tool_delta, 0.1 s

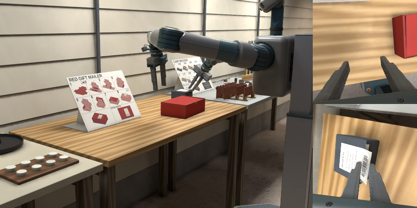R 248 438 2613, -48 82 31, 70 57 -43, 17. L 19 321 1991, 10 98 14, 54 -17 82, 71. Base. Camera 534, 0 21 98, 100 0 0

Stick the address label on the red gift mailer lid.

R500493496500500500492 L501500500 B500500500
